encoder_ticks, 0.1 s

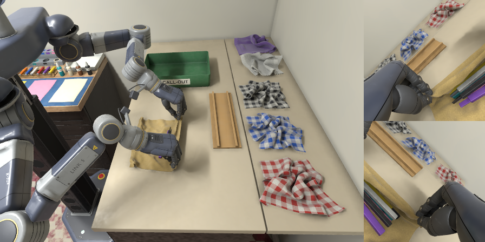R joints 63 66 -78 115 46 -71 34, 512 -203 56, 17 3 -98, 96 20 17, 0, tips 13 41 124, 21 49 125, 5 50 127, -13 47 121, -27 49 109. L joints 23 83 -89 103 39 -76 73, 521 0 49, 16 -4 -99, -96 21 -17, 0, tips 15 -41 124, 22 -51 126, 2 -49 125, -12 -47 122, -28 -49 110. Torso joints 561. Base. Camera 602 -637 641, -7 71 -70, 100 4 -7
2760,2801,1166,3352,2574,1242,2434,0,13,41,124,21,49,125,5,50,127,-13,47,121,-27,49,109,2311,2996,1032,3225,2496,1187,2878,0,15,-41,124,22,-51,126,2,-49,125,-12,-47,122,-28,-49,110,561,0,0,2048

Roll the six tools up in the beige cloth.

2761,2799,1164,3354,2571,1242,2436,0,20,79,102,18,28,114,5,37,118,-13,47,121,-27,49,109,2312,2995,1030,3230,2489,1185,2882,0,21,-79,102,18,-28,114,5,-39,119,-12,-46,122,-28,-50,110,561,0,0,2048
